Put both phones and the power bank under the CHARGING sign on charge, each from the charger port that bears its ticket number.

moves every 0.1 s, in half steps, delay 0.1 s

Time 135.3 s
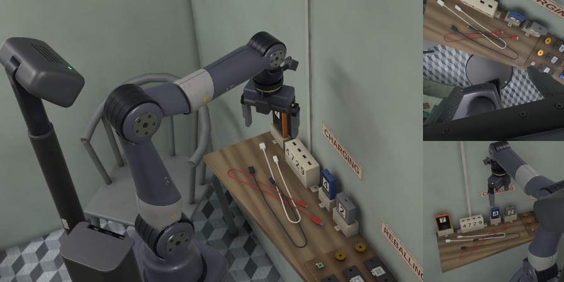C542 R506786568500600500589500454110e436724522

R500504500
R500516500e500516500
R500530500e500532500
R500540498e500542500
R500548498e500542500
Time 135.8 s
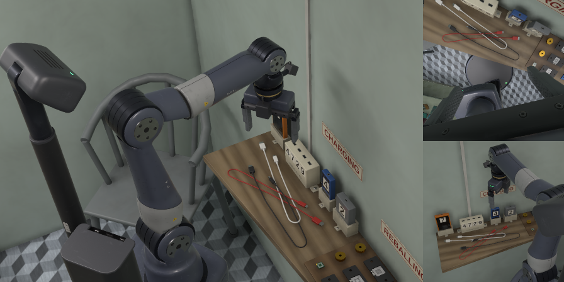C542 R506793568500600500589500454110e436730522

R500550500e500542500
R500546500e500542500
R500542500e500542500
R500542498e500542500
R500540500e500540500
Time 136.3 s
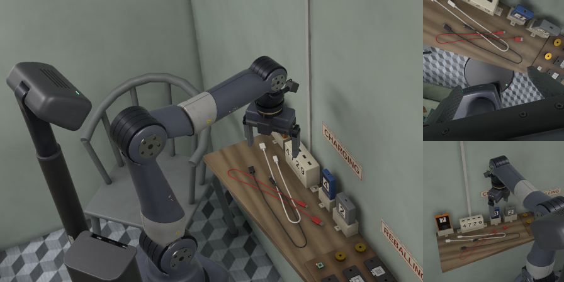C542 R506805568500600500589500454110e436742522

R500540500e500540500
R500538500e500540500
R500538498e500540500
R500538498e500540500
R500538500e500540500
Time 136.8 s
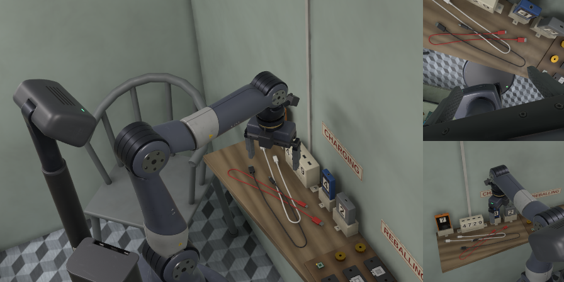C542 R506816568500600500589500454110e436752522

R500538500e500540500
R500534500e500542500
R500522500e500536500
R500508500e500518500
hold
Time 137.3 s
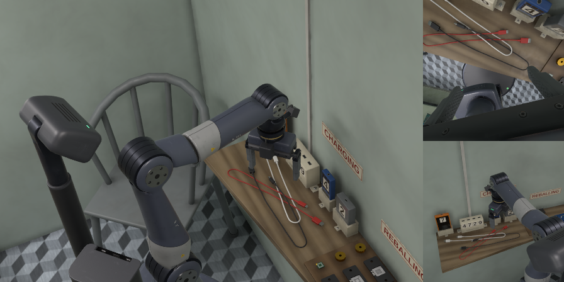C542 R506823568500600500589500454110e436762522

hold
hold
hold
R500502498498494502460
R500504498494484503460
R500508498487470505460
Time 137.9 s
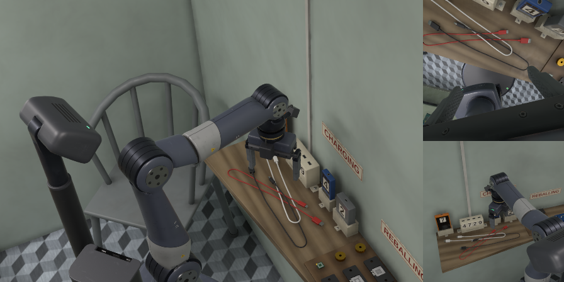C542 R506823568499600499590500457103e437761522

R502512498481458506460
R506516499477450506460
R508518499476448504460
R510518501476448502460
R512518501476448500460
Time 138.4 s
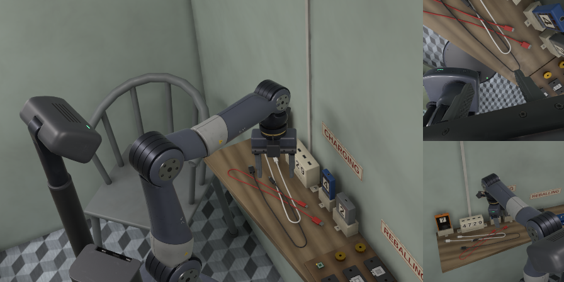C542 R508827568500598480600500497062e443762528

R516518502476448496466
R518522504477448494500
R520524504479448492500
R521524506479446490500
R525526507479448486500
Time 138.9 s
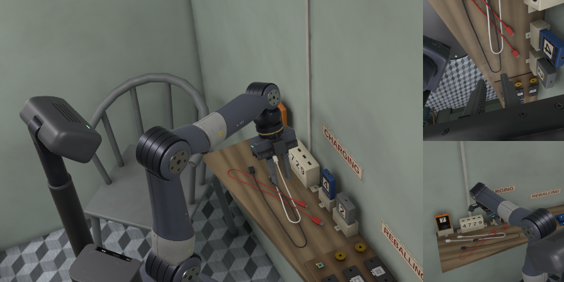C542 R512833569519591463589500546024e445762531

R527530509481448484500
R529536509483448484500
R529542509485450484500
R527548509489460485500
R523550508493472489500
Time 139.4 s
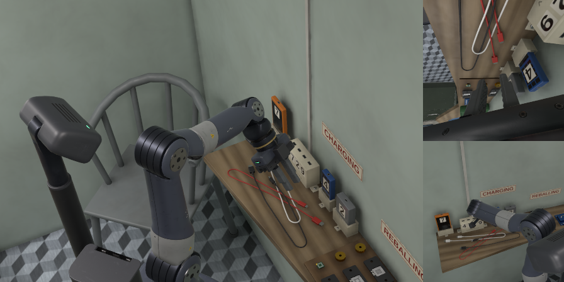C542 R520843572549580464558500581024e444762532

R516544506497486494500
R506530503500496498500
R500516500
hold
R500500498
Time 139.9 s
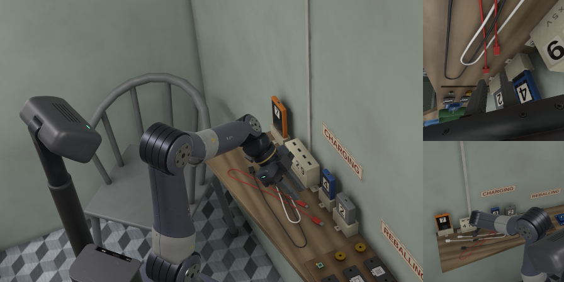C542 R523852573556577468550500586024e446763534

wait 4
R502498498
hold
hold
hold
R501506506
R505514513500502500500
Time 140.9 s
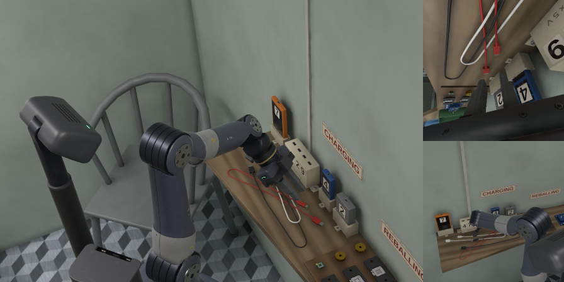C542 R523851573555577468550500586024e447763535

R506534519500510500500
R508550521500518500500
R505544515500514500500
R501528506500506500500
R500512500
